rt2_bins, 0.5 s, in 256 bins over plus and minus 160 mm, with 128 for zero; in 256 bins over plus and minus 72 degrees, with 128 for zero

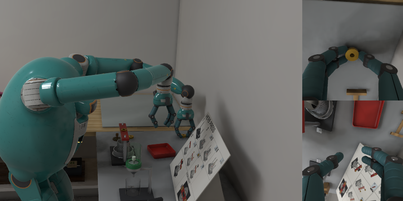R 480 43 998, 0 0 -100, 82 58 0, 37, tips 0 -27 145, 12 26 146, -12 26 146. L 577 371 817, 0 1 -100, 97 26 0, 21, tips 0 20 146, 12 -18 147, -12 -17 147. Base. Camera 596 -1598 1655, -10 94 -32, 99 12 5

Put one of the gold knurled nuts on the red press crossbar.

0 128 128 128 128 128 128 179 128 128 128 128 128 128 128 128 128 128 127 137 128 128 128 250 128 115 121 128 139 124 128 138 124 128 128 128
